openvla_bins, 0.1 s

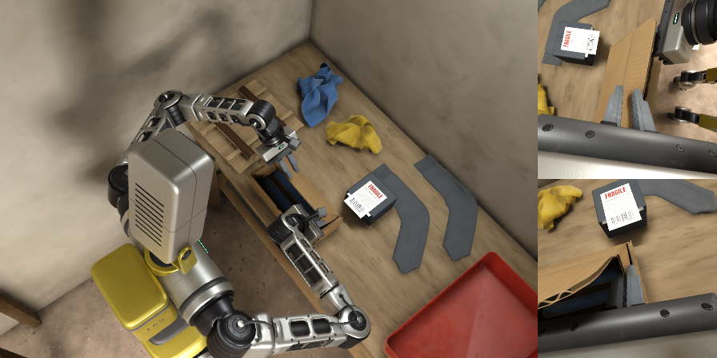R 149 125 1468, 55 -2 84, 55 76 -35, 2. L 64 -23 1413, 40 68 62, -79 60 -13, 14. Base. Camera 1493, 1 -47 -88

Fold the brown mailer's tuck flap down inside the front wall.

128 128 128 128 128 128 0 129 128 128 128 128 128 33 128 128 128
